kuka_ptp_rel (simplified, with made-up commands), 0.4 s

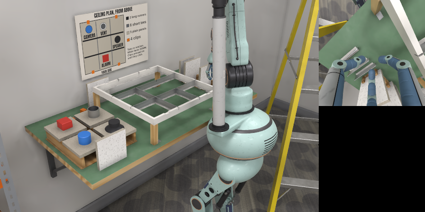R joints 39 9 131 8 37 -66, 267 -209 140, 0 3 -100, 93 36 1, 36, tips 0 -26 147, 22 13 146, -22 13 146. Torso joints 303. Base. Camera -790 1264 891, 63 -62 -47, -70 -72 0

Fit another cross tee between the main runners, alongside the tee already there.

PTP_REL {A1 11.06, A2 10.28, A3 -4.83, A4 2.09, A5 -4.70, A6 2.16}
GRIP(35.6)
